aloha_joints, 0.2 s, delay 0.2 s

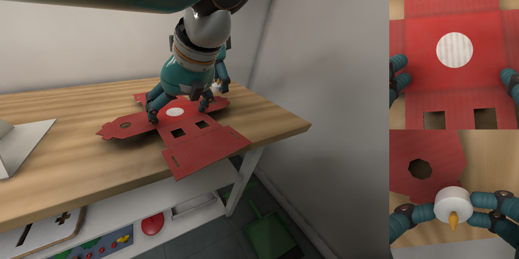R joints 81 70 -67 103 78 -94 70, 474 -322 48, -8 -25 -96, 95 -32 0, 30, tips 0 -25 130, 12 23 130, -12 20 130. L joints 97 7 -81 94 -137 95 7, 423 -155 45, 51 -2 -86, -15 -99 -6, 104, tips 0 62 145, 12 -59 147, -12 -58 146. Torso joints 422. Base. Head -32 39. Camera 174 -45 206, 66 -41 -63, -53 -85 0
[1.701, 0.127, -1.407, 1.646, -2.384, 1.657, 0.129, 0.82, 0.000, 0.062, 0.145, 0.012, -0.059, 0.147, -0.012, -0.058, 0.146, 1.416, 1.223, -1.172, 1.798, 1.353, -1.646, 1.230, 0.24, 0.000, -0.025, 0.130, 0.012, 0.023, 0.130, -0.012, 0.020, 0.130, 0.422, 0.000, 0.000, 0.000, -0.554, 0.679]

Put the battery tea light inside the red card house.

[1.672, 0.117, -1.442, 1.618, -2.414, 1.622, 0.135, 0.78, 0.000, 0.057, 0.146, 0.012, -0.058, 0.147, -0.012, -0.058, 0.147, 1.415, 1.223, -1.172, 1.797, 1.352, -1.646, 1.230, 0.12, 0.000, -0.020, 0.127, 0.012, 0.016, 0.126, -0.012, 0.017, 0.129, 0.423, 0.000, 0.000, 0.000, -0.553, 0.679]
